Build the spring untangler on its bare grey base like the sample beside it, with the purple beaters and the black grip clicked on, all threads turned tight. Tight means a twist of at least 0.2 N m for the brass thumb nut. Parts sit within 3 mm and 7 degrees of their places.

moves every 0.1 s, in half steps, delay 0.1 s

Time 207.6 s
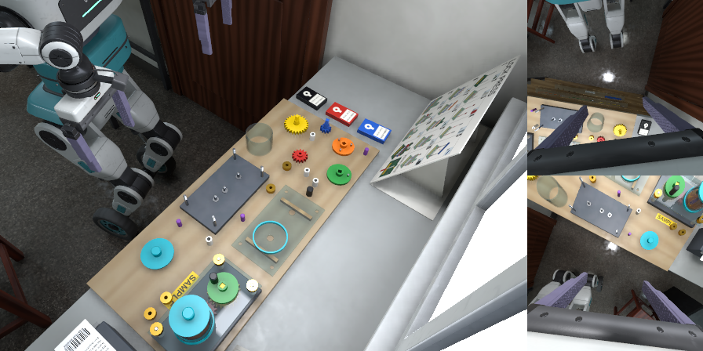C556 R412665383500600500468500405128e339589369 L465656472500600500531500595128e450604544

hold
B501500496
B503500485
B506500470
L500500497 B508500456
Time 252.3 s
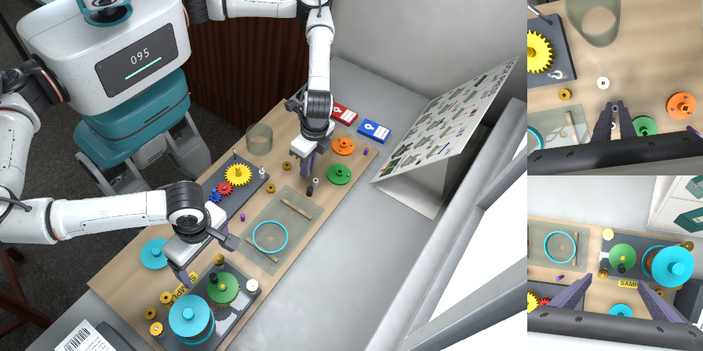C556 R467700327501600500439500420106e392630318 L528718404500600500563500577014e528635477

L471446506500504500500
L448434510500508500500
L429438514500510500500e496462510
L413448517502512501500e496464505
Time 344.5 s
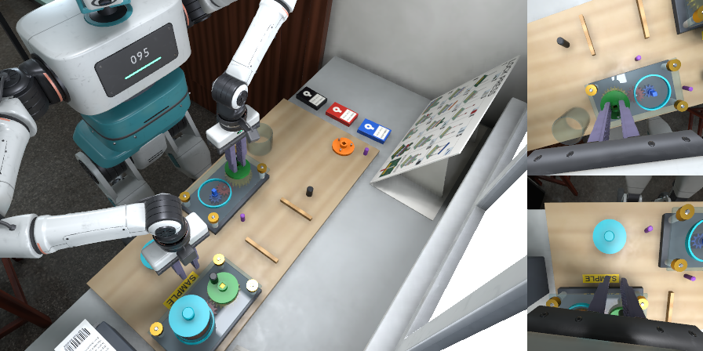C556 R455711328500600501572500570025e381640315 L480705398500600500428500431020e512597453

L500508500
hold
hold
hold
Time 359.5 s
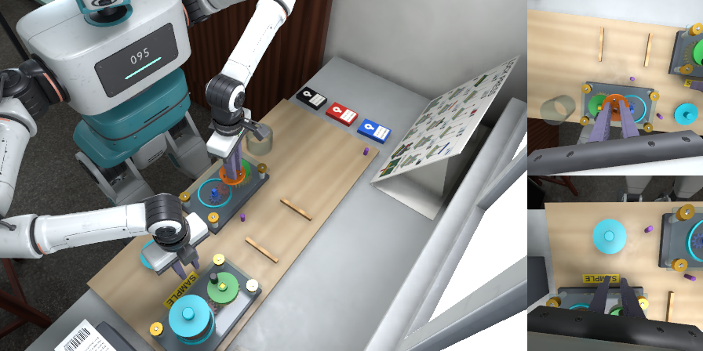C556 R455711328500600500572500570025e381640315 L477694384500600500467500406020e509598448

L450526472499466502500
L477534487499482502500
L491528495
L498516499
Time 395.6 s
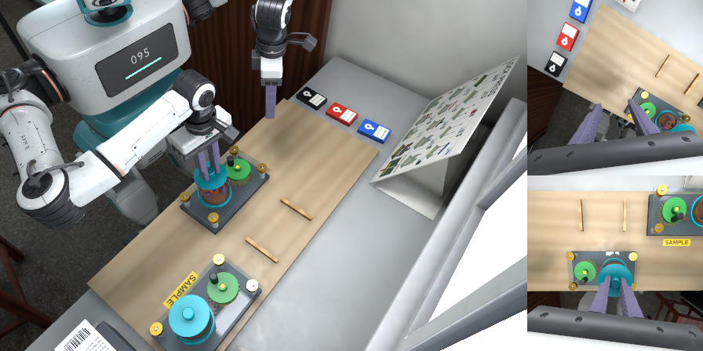C556 R466687380500600500429500430022e413630327 L503677429500600499501499400061e520606500

R500518500 L540526554
R498510499 L526526534
R498508499 L512522516
R501508498
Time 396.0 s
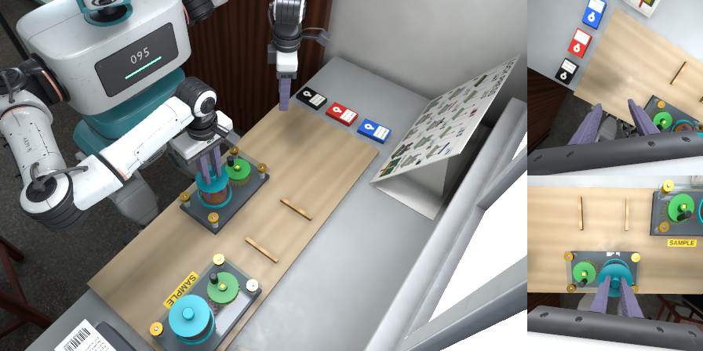C556 R466691380500600500429500429022e413632327 L511682439500600500501500400061e518615514

R500508500
L501500498
hold
hold
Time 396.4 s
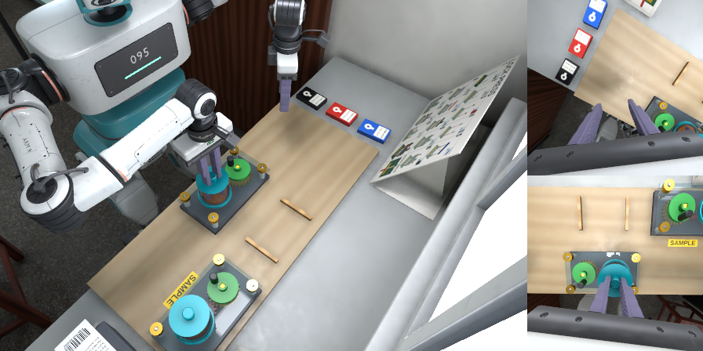C556 R466692380500600500429500429022e413633327 L511683439500600500501500400061e518616514

hold
R500508500
R500514500
R500516500
R500518500
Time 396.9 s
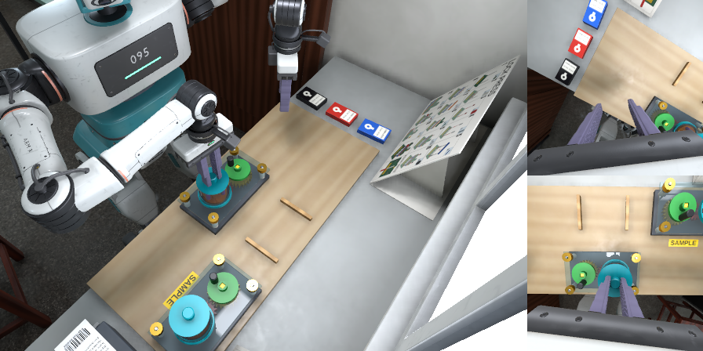C556 R466693380500600500429500429022e413634327 L511683439500600500501500400061e518616514

R500520500
R500522500
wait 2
R500516500
R500510500
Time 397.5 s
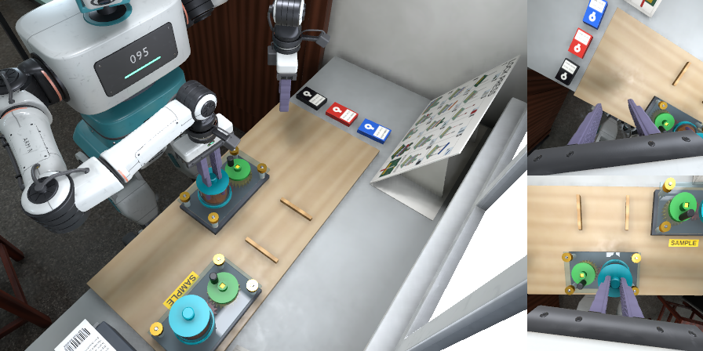C556 R466693380500600500429500429022e413634327 L511683439500600500501500400061e518616514

R500504500
R500502500500500500512
R500500500
hold
hold
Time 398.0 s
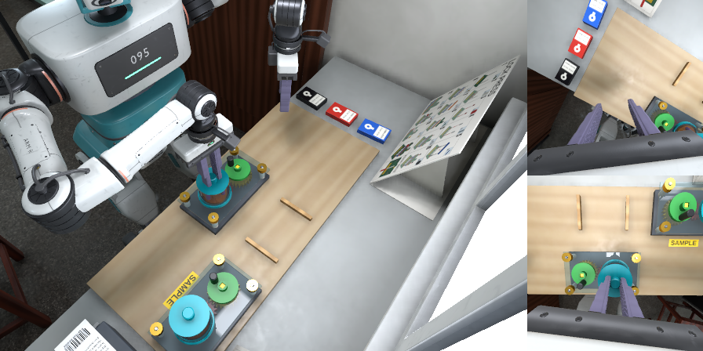C556 R466693380500600500429500429022e413634327 L511683439500600500501500400061e518616514

R500498500
R500484500
R498464499500500500526
R495442493
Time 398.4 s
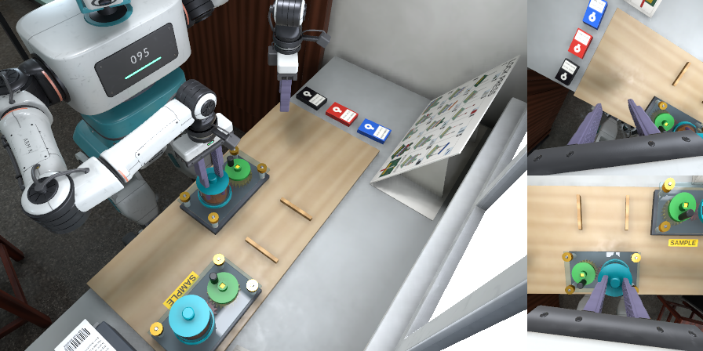C556 R466692380500600500429500429034e413633327 L511683439500600500501500400061e518616514

R489428485500498500500e486456495
R469436459500496500500e453442480
R452452434500494500500e426456466
R442470420502492501500
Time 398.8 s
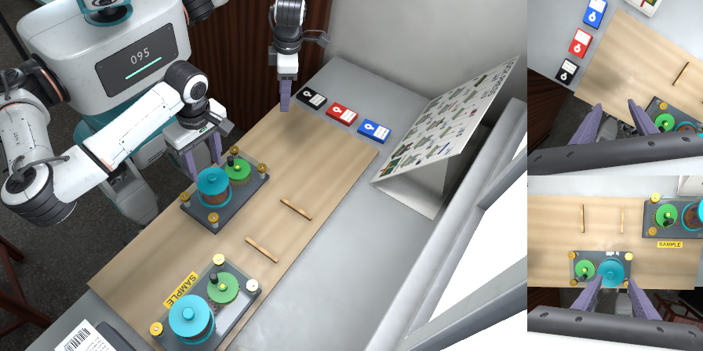C556 R462678375501600499430500428060e408623325 L511683439500600500501500400061e518616514

R439484417500492503500
R438496416499494502500
R438504416499494502500
R438514416499492502500
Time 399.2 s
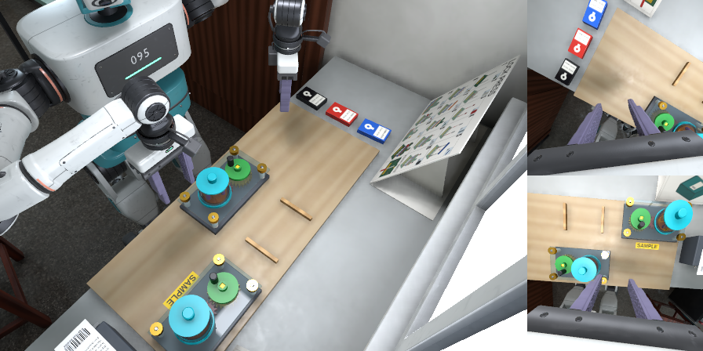C556 R449674357501600500435500424060e387624317 L511683439500600500501500400061e518616514

R442522420499492502500
R449528431499494502500
R460532446499496502500
R477530466
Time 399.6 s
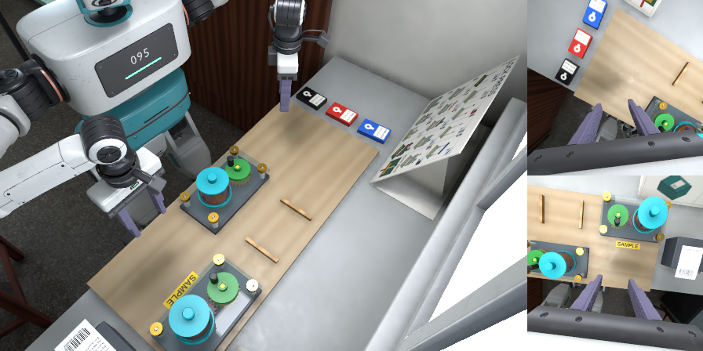C556 R436678340500600500439500421060e368629314 L511683439500600500501500400061e518616514

R491524486500498500500
R498514496
hold
hold
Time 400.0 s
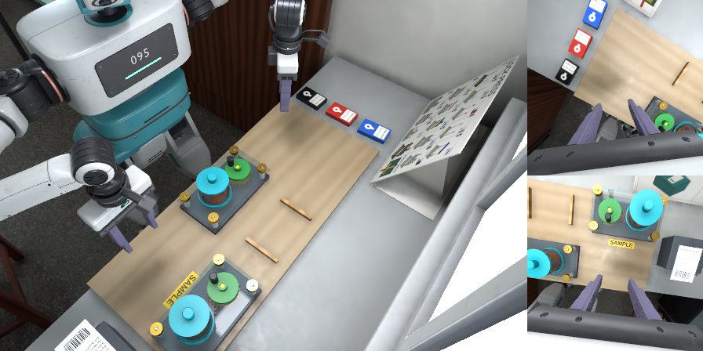C556 R433683335501600500440500420060e362632315 L511683439500600500501500400061e518616514

hold
hold
hold
hold
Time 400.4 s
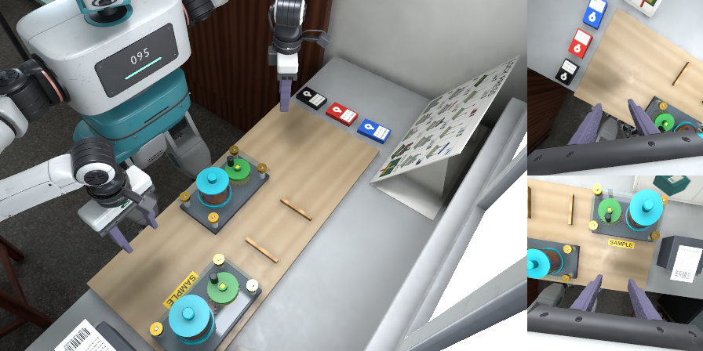C556 R433683335500600500440500420060e362632315 L511683439500600500501500400061e518616514

hold
hold
hold
hold
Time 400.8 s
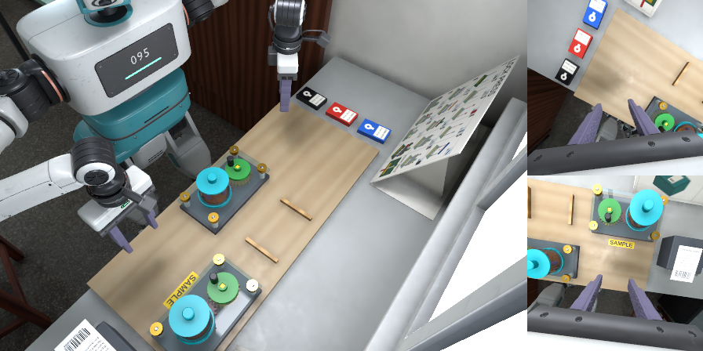C556 R433683335500600500440500420060e362632315 L511683439500600500501500400061e518616514

done
